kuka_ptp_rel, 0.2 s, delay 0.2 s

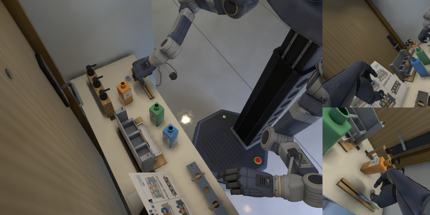R joints 79 56 -108 112 12 -73 39, 451 -328 94, 0 -39 -92, 100 -1 0, 7, tips 15 31 124, 16 63 125, 7 43 74, -10 40 66, -22 39 60. L joints 20 18 29 112 67 -104 -54, 438 264 254, 44 -37 -82, -63 53 -57, 26, tips 15 -19 124, 15 -75 125, 6 -43 74, -10 -41 66, -21 -39 60. Torso joints 629. Base. Camera 707 345 1058, -23 -44 -87, -87 49 -1

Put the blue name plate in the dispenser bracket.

R: PTP_REL {A1 2.04, A2 0.12, A3 -1.64, A4 -0.27, A5 -0.83, A6 2.05, A7 -0.14}
R: GRIP(7.1)
L: PTP_REL {A1 -0.01, A2 0.01, A3 -0.01, A4 -0.05, A5 -0.02, A6 0.02, A7 -0.02}
L: GRIP(25.9)
